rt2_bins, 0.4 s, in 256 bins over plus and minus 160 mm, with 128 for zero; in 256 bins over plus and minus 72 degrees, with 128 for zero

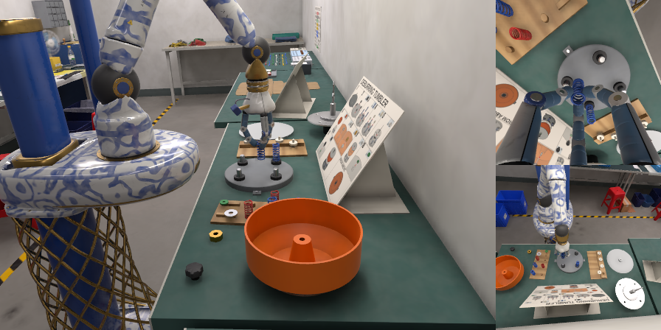R 398 124 137, 0 -1 -100, -36 93 -1, 18, tips 0 -17 146, 15 8 147, -14 9 147. Base. Camera 454 -873 506, -9 91 -40, 100 7 -6

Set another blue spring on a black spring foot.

0 91 188 133 128 128 128 249 128 128 128 128 128 128 128 128 128 128 128 128
